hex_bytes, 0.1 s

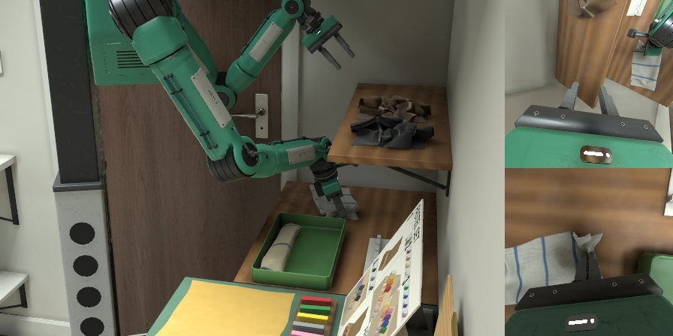R 251 812 1788, 38 93 4, 2 4 -100, 2. L 257 395 1917, 66 74 -16, -72 68 14, 40. Base. Camera 1629, 0 35 94, 100 1 0

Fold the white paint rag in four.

800800800800800800F86800800800800800800A22800800800
